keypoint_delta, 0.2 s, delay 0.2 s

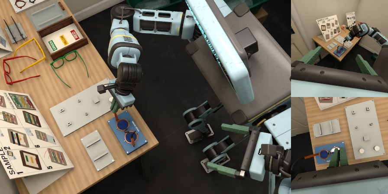R -144 983 437, -35 91 -23, -55 0 84, 5. L 184 723 209, -83 42 37, 43 6 90, 110. Base. Camera 1122, -2 90 44, 100 2 0

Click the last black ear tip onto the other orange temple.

R500501500509500485490500514 L500500500 B500500500
